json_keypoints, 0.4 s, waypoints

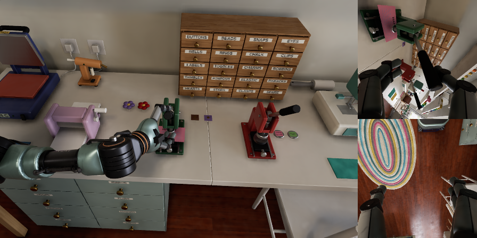R 657 -237 322, 0 0 -100, 0 100 0, 126, tips 0 -75 146, 12 74 147, -12 74 147. L 471 466 244, 40 83 -38, -8 45 89, 66, tips 0 43 145, 12 -40 147, -12 -41 146. Camera 505 -22 749, -1 71 -71, 100 4 3
{"right": {"points": [657.0, -236.8, 442.3, 656.7, -310.1, 322.4, 656.7, -164.0, 322.1], "thumb": [0.0, -74.9, 145.6], "index": [11.5, 73.6, 146.7], "middle": [-11.5, 73.6, 146.7]}, "left": {"points": [422.3, 365.9, 289.0, 467.1, 485.1, 282.1, 474.3, 446.7, 205.2], "thumb": [0.0, 42.7, 145.3], "index": [11.5, -40.5, 146.6], "middle": [-11.5, -40.8, 146.3]}}

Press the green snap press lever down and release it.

{"right": {"points": [656.8, -237.5, 442.2, 656.7, -310.6, 322.3, 656.7, -164.5, 322.1]}, "left": {"points": [415.1, 327.5, 228.7, 466.2, 443.8, 222.5, 460.6, 411.2, 144.5], "thumb": [0.0, 41.0, 145.4], "index": [11.5, -40.4, 146.6], "middle": [-11.5, -40.7, 146.2]}}
